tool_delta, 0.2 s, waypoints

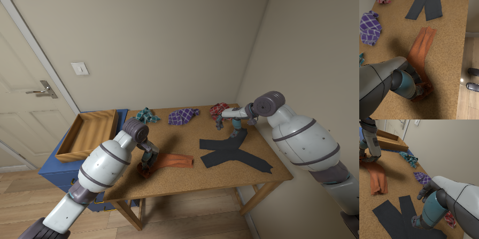R 245 512 495, 1 100 0, -65 0 76, 55, tips 21 20 153, 30 96 155, 6 96 154. L -178 656 372, -33 86 -40, -54 -52 -66, 0, tips 22 -51 153, 29 -72 154, 6 -70 155. Base. Head -6 41. Camera 1505, 0 66 75, 100 0 0

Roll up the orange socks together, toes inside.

R500500500500500500501t500500500i500500500m500499500 L498482501490500500500t503475489i500513495m500509496 B500500500
